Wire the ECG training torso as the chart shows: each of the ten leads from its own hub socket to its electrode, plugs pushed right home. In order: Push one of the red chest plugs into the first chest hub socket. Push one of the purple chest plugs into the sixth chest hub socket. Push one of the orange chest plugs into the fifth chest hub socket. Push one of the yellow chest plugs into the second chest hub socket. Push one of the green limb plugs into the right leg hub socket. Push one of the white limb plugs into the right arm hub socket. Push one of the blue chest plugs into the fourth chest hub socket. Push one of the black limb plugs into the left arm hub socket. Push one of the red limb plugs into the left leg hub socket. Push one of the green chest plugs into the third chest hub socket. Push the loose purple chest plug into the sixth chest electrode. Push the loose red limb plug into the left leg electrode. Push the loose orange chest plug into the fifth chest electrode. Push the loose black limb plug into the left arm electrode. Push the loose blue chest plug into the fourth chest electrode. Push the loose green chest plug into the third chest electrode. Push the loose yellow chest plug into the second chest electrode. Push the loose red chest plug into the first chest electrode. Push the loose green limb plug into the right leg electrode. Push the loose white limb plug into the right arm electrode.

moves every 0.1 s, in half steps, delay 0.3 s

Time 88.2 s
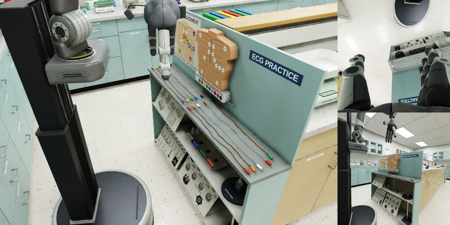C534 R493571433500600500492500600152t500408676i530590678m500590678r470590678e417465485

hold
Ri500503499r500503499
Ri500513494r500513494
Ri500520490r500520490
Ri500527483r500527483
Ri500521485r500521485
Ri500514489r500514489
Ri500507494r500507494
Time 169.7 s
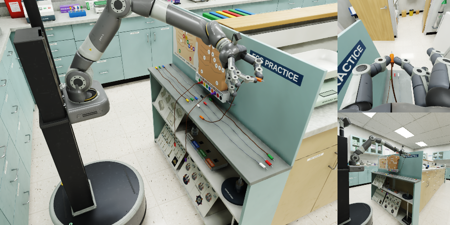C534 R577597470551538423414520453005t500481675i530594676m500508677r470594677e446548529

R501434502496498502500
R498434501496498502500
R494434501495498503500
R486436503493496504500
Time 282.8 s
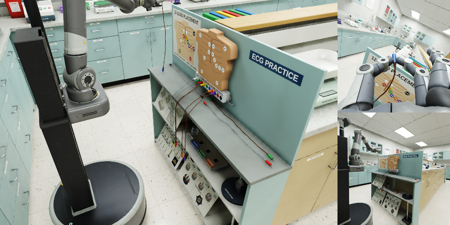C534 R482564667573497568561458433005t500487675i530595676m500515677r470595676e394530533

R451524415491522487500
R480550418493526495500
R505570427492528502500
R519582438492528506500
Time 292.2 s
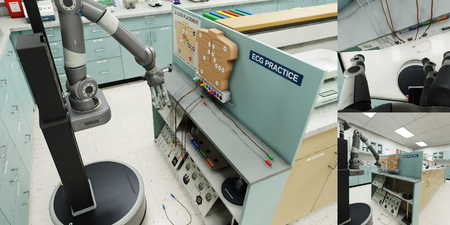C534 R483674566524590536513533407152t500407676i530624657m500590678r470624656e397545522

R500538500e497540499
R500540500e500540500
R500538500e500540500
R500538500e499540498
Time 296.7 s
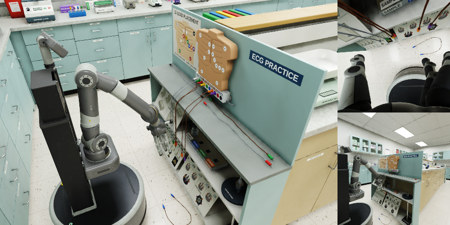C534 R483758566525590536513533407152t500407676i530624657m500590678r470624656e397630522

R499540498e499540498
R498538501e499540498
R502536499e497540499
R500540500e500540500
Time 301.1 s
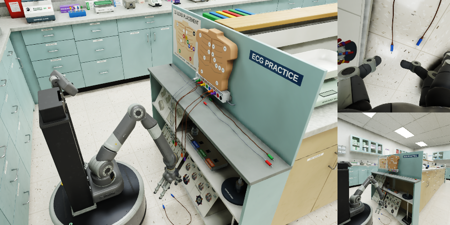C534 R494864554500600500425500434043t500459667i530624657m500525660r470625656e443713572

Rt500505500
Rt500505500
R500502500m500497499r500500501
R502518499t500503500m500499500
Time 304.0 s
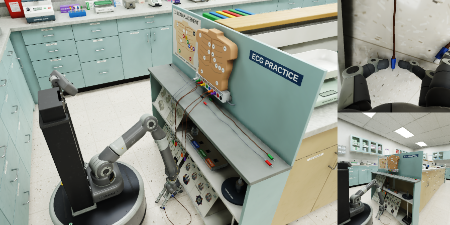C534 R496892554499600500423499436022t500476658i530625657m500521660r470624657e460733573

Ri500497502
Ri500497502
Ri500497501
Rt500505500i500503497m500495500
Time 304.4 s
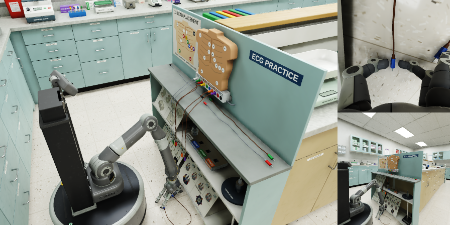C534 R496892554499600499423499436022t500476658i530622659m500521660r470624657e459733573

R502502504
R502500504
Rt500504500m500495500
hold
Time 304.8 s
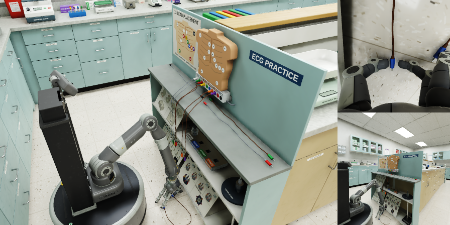C534 R496892554499600499423498436017t500478658i530622659m500519660r470624657e459733574

Rt500504500m500495500
Rm500495500
Rt500499500m500499500
Rt500501498i500501500m500497498r500497503
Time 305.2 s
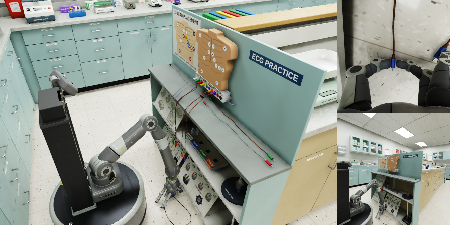C534 R496892554499600499423499436008t500482658i530622659m500514660r470624657e459733573

Rt500502498i500496503m500496497r500493506
Rt500504498i500493506m500495498r500493506
Ri500492506r500492506
Rr500492506
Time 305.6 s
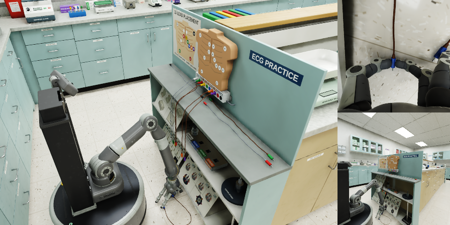C534 R496892554499600500423499436006t500483658i530623659m500512660r470623658e460732573

Ri500492506r500492506
R503500501i500492506r500492505
Rm500495497r500492505
Ri500492506r500492505
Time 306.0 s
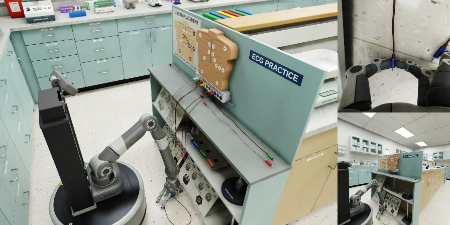C534 R495891554499600499423499436005t500484658i530620661m500512660r470615665e459733573

Rr500492505
R502502504
Ri500492506r500492505
hold
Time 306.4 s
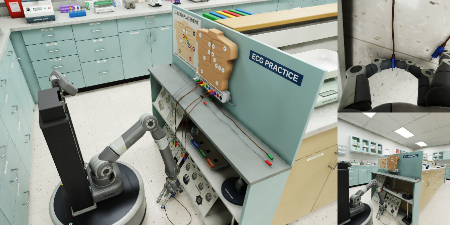C534 R495891554498600499423498436005t500484658i530618663m500512660r470611667e459733574

hold
R501494502501500497500i500492506r500492505
R504486503503500496500
R505484504i500493505r500493504
R501482502
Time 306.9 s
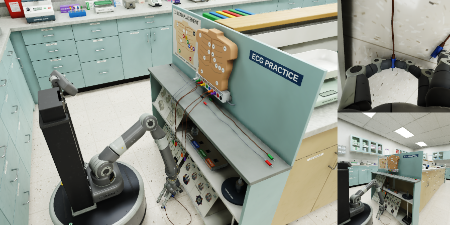C534 R495891553498600499423498436005t500484658i530616665m500512660r470609668e458732575

R499482503
R500482500502500499500t500502499i500501499m500496498r500500499
R502482499i500503498m500497499r500504498
R502482499r500507496
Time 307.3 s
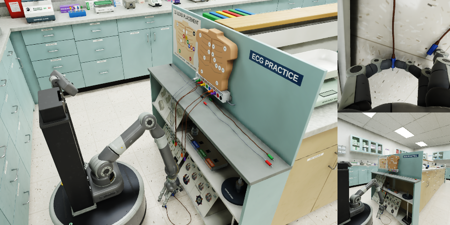C534 R496887554500600500423499436005t500484658i530608670m500512660r470601673e457729573

R498482501i500502498r500507496
R500482500i500503498
R500490500
Ri500500499r500502499
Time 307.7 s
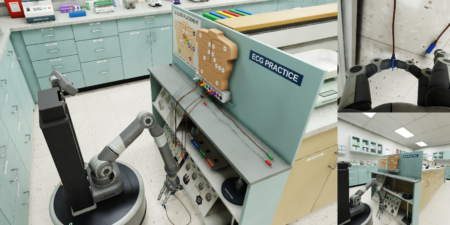C534 R496883554500600500423500436005t500484658i530610668m500512660r470607670e455726573

Ri500502498
Ri500501499m500496498
Ri500498501m500495497
Rt500503499i500494504m500494497r500497502
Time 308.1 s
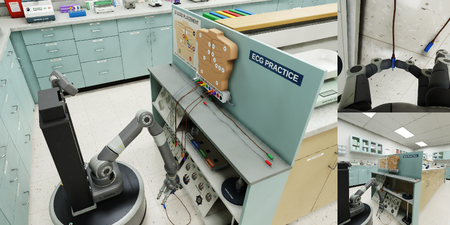C534 R496881554500600500423500436005t500484658i530612667m500512660r470610668e454725573

Ri500494504r500496503
Ri500494504r500495503
Rt500504498i500493504m500494497r500495503
Ri500493504r500496502
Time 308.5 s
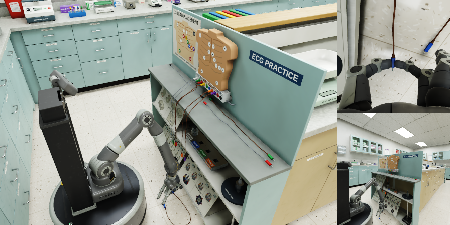C534 R496881554500600500423500436005t500484658i530610668m500511660r470609669e454725573

Ri500494503r500495503
R498496501500498500500i500494503r500495503
R494482501501494497500
R488464502503488494500i500496502r500497501
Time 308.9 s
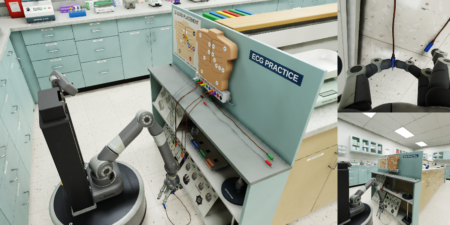C534 R496881554500600500423500436005t500484658i530602673m500511660r470603672e454725573

R482446505505482493500
R477434508504478491500i500498501m500493496r500498500
R474428507506478490500t500505497m500492495r500497501
R473430505506478490500t500506497m500490495
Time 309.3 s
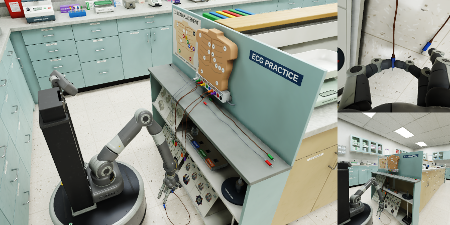C534 R494876555503600502428504431005t500484658i530597676m500511660r470598675e450716568

R475430504506476490500t500507497m500489494
R476430506506476490500t500508496m500488493
R474430507506476490500t500509495i500499500m500487492
R474432507506476490500
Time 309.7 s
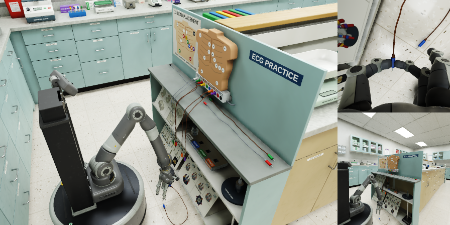C534 R488860556510599508442512420004t500484658i530595676m500511660r470595676e439700556

R476432506507476492500
R475430504505476493500
R476430506504478491500
R476434506506478490500
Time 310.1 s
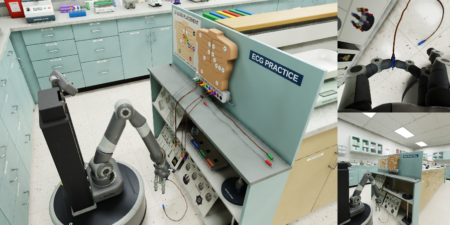C534 R482842558517597516462522410004t500484658i530594676m500511660r470595676e424688544

R480444504505480493500
R486458503504486495500
R492478502
R498492501500498500500t500507496m500488493
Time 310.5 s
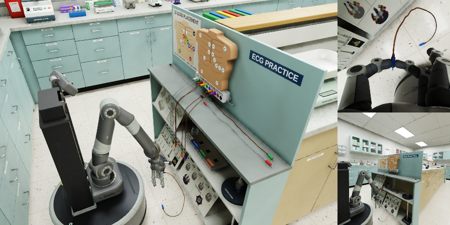C534 R478829559521595522477527406004t500484658i530594676m500511660r470595676e407681532

Rt500505498i500499500m500492496r500499501
Rt500504498m500493496
Rr500499500
Ri500501500
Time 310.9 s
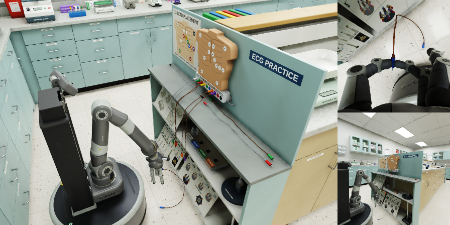C534 R476824559521595524482528406004t500484658i530594676m500511660r470595676e404680529

hold
hold
hold
hold
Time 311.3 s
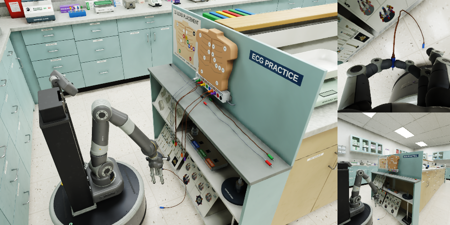C534 R476825559521595524482528406004t500484658i530594676m500511660r470594676e404680529

R500498500
R500494500e500492500
R500484500e502484499
R500476500e501474502
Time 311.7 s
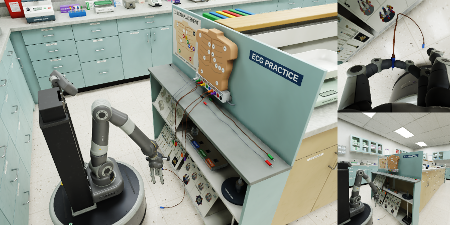C534 R476825559521595524482528406004t500484658i530594676m500511660r470594676e404680529

R500468500e501468502
R500462500e500462500
R500454500e495458496
R500448500e491456491
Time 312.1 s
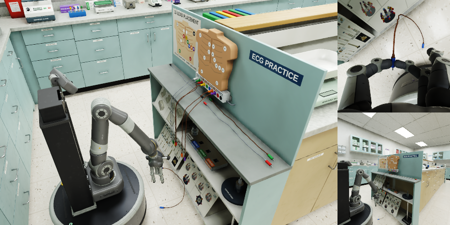C534 R476819559521595524482528406004t500484658i530594676m500511660r470594676e404675529

R500452500e493458495
R500458500e497460499
R498462501e500460500
R500460500e500460500
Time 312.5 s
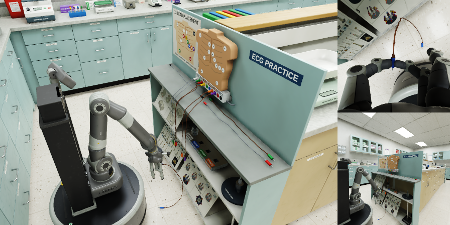C534 R476810559521595524482528406004t500484658i530594676m500511660r470594676e402665528

R500460500e500460500
R500460500e501460502
R500460500e500460500
R500460500e500460500
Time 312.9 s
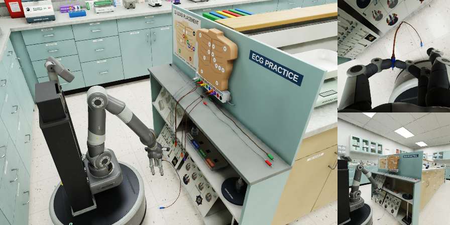C534 R476801559521595524482528406004t500484658i530594676m500511660r470594676e402656528

R500458500e499460498
R501460502e500460500
R500462500e501462502
R500464500e501462502
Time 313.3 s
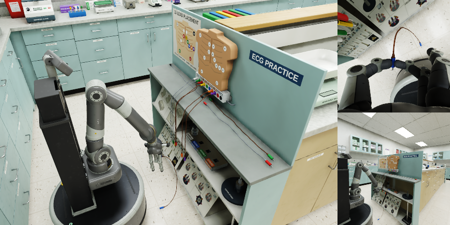C534 R476791559521595524482528406004t500484658i530594676m500511660r470594676e402647528

R500462500e500462500
R500462500e500462500
R500462500e503460501
R500462500e503460501
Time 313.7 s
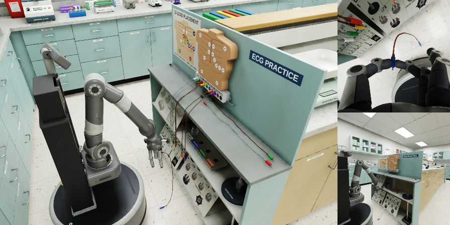C534 R476783559521595524482528406004t500484658i530594676m500511660r470594676e402639528

R500458500e499460498
R500458500e496460497
R500462500e501462502
R500464500e502462504
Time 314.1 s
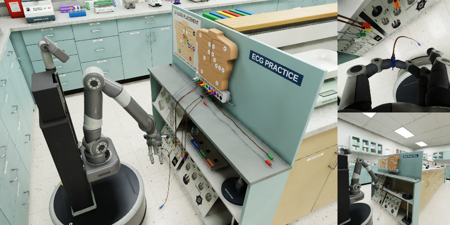C534 R476773559521595524482528406004t500484658i530594676m500511660r470594676e403630528

R500460500e499460498
R500460500e500460500
R500460500e500460500
R500460500e500460500
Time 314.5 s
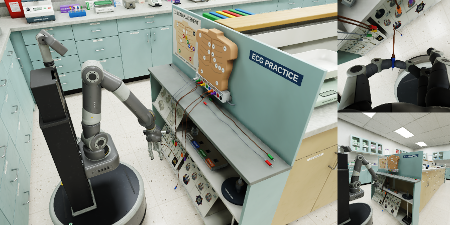C534 R476766559521595524482528406004t500484658i530594676m500511660r470594676e403621528

R500460500e500460500
R500462500e501460502
R500468500e505462506
R500474500e511464508
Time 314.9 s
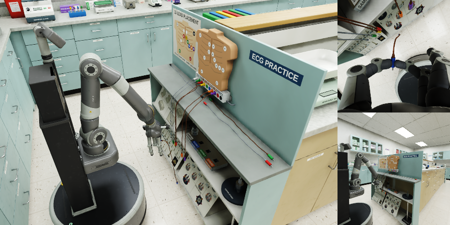C534 R476757559521595524482528406004t500484658i530594676m500511660r470594676e403612528

R500482500e507476505
R499490498e501488502
hold
hold
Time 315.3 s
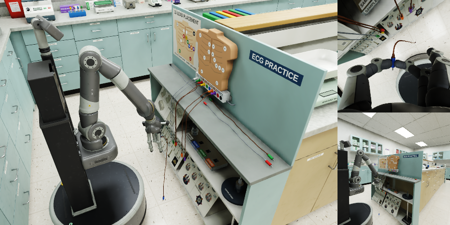C534 R476750559521595524482528406004t500484658i530594676m500511660r470594676e404605529

hold
hold
hold
R500498500
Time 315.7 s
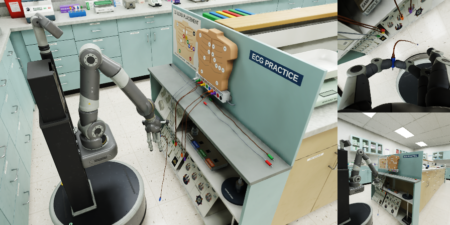C534 R476750559521595524482528406004t500484658i530594676m500511660r470594676e404605529

R500492500e499494498
R500484500e500484500
R502476499e501474502
R500468500e501468502
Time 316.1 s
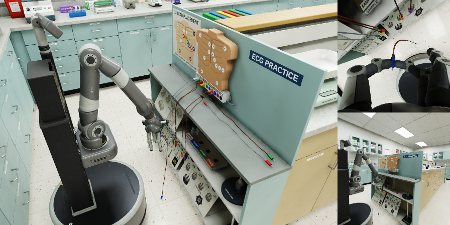C534 R476749559521595524482528406004t500484658i530594676m500511660r470594676e404604529

R500460500e499462498
R500454500e495458496
R500448500e491458491
R500450500e492458493
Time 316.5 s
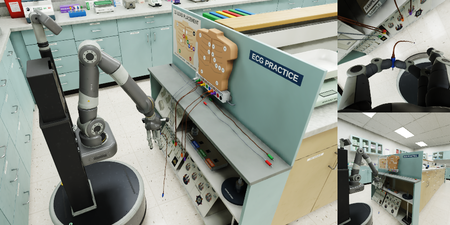C534 R476743559521595524482528406004t500484658i530594676m500511660r470594676e404597529

R500458500e499460498
R501462502e501460502
R500460500e500460500
R500458500e499460498
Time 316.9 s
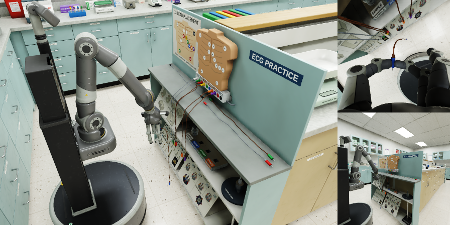C534 R476732559521595524482528406004t500484658i530594676m500511660r470594676e402588528

R500460500e500460500
R500460500e500460500
R500460500e501460502
R500458500e498460501
